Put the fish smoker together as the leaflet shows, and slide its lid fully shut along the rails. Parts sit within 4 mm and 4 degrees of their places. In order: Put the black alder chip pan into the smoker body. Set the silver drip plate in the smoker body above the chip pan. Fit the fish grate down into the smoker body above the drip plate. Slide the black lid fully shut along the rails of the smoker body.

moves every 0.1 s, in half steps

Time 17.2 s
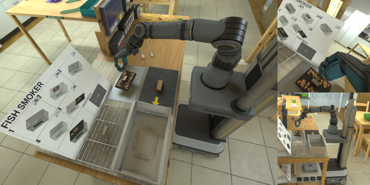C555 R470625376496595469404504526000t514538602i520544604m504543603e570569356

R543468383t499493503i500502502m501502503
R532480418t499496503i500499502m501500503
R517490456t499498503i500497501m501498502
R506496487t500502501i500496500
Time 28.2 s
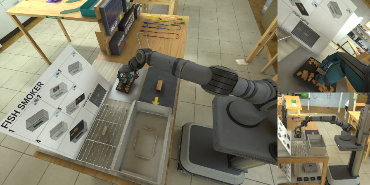C555 R470648379493599491409497541025t513520605i520559606m506558605e558590325

R503500502499500502500t500503500i500496500m500497500
Rt500506500i500494500m500495500
Ri500494500m500495500
Rt500504500i500494500m500494500
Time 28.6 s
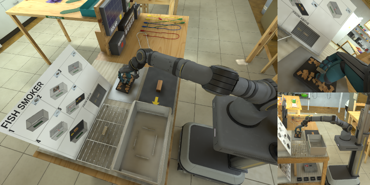C555 R471648379492599491409497541016t513525605i520554606m506554606e559589325

Rt500504500i500493500m500494500
Rt500504500i500493500m500494500
Rt499501500i500493500m500494500
Rt500506498i499496498m499497498
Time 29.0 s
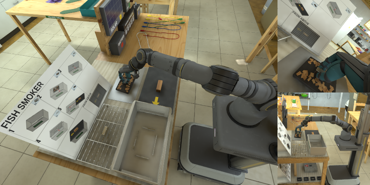C555 R470648379492599491409496541009t513526605i520548607m506548606e559589325

Rt501513496i499495497m499495497
Rt502519493i498494496m499494496
R502496501
R502488501t502518494i498491497m500492496
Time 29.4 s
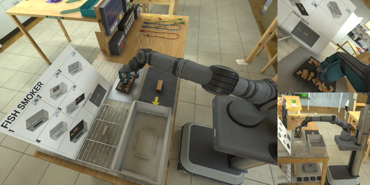C555 R471648379492599491409497541007t513529604i520548606m505548605e559589325

R502478501t501516494
R500470500
R500468500
R500474500
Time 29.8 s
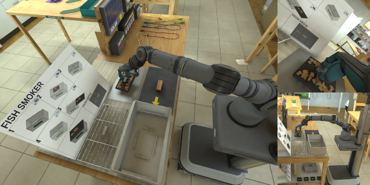C555 R471644379492599491409496541007t513528604i520548606m506548605e559588325

hold
hold
hold
hold
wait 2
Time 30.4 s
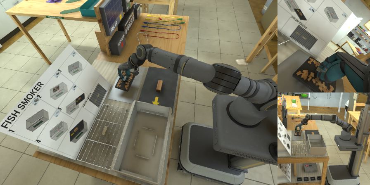C555 R471642379492599491409497541007t513528604i520548606m506548605e559588326

R501486498
R503470495
R509446475498498499500
R518426454496498499500
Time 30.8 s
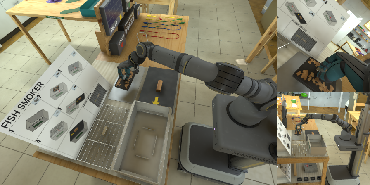C555 R471637376492599491409497540007t513528604i520548606m506548605e560586325

R525416428494496498500
R531414413491494499500e547452450
R536424397491492499500e553454444
R540438388489490498500e558454445
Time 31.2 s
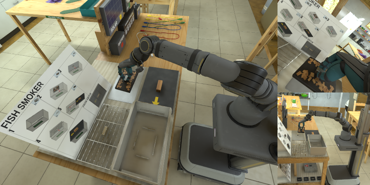C555 R476624362493599486407498537007t513528604i520548606m506548605e568578317

R544458378488488497500e564456446
R546476375486488496500t502517494e566460450
R546490370488490497500e569466449
R546496370488492497500e571472450
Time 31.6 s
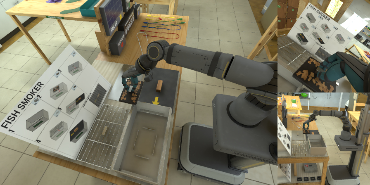C555 R483620341495598479405502532007t513528604i520548606m506548605e578571308

R546498368491494499500e572478452
R546500370494494498500e572484452
R546500370
R545498372497496498500
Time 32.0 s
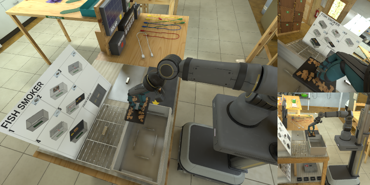C555 R491620319496597476404503529007t513528604i520548606m506548605e590568300

R543498375
R540498388
R531498413
R521498442
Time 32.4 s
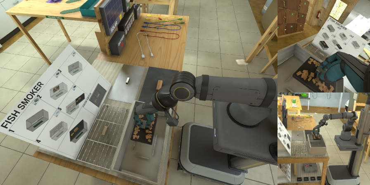C555 R497620301497597475404504528007t513528604i520548606m506548605e600569293

R511498469
hold
R502498497
hold
hold
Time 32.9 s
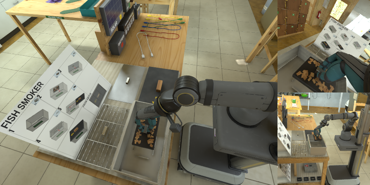C555 R498620298497597475404504528007t513528604i520548606m506548605e602569292

hold
hold
R499508502e497506493
R499518502t503517494
R499538502499500497500
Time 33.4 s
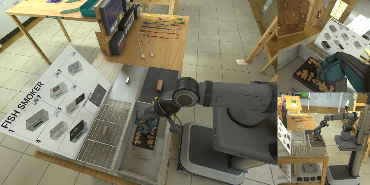C555 R498622298497597475404504528007t513528604i520548606m506548605e602570291

R499556502501500496500
R497578501502502494500
R497592501502502494500
R497596501502502494500
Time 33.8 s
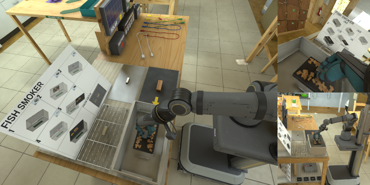C555 R497635297500597476404507529007t514529604i520548606m506548605e599572290

R497588501e473522487
R499572502502500497500
R499556502501500498500
R496536499
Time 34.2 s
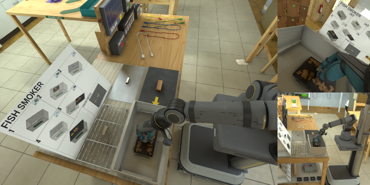C555 R497647297502597476405509529007t514529604i520548606m506548605e595575288

R493522500499500502500
R489512498497500505500
R492508497495500508500
R497508501493500514500
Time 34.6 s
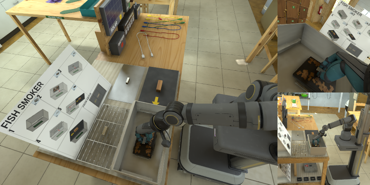C555 R495649296499597475404507529007t513529604i520548606m506548605e593575288

R505510503491498518500
R507510504490498520500
R508508505492500516500
R507504504
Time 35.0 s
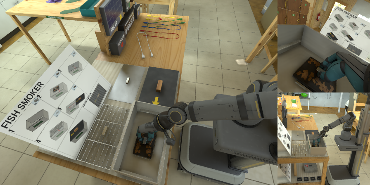C555 R496651297489595470404498528007t513528604i520548606m506548605e594570294

R505502503t502512496i499493497m499493497
Rt501504499i500498499m499498499
Rt500499500i500501500m500501500
Rt500499500i499501500m500501500
Rt500498500i499502500m500502500
